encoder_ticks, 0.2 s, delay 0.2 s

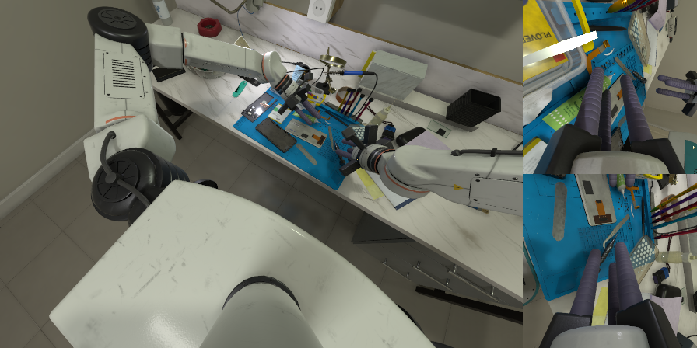R joints 141 29 34 140 28 32 3, 499 -27 77, 51 44 -74, 57 48 67, 27. L joints 99 59 61 102 142 45 -15, 598 119 30, 8 -83 -55, -10 -55 83, 31. Torso joints 583. Camera 103 33 566, 32 21 -92, 55 -83 0
3651,2383,2440,3640,2366,2414,2079,27,3174,2714,2743,3213,3666,2558,1883,31,583

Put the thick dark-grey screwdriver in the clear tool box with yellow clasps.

3554,2389,2437,3597,2275,2435,2079,27,3186,2720,2742,3218,3661,2565,1890,31,583
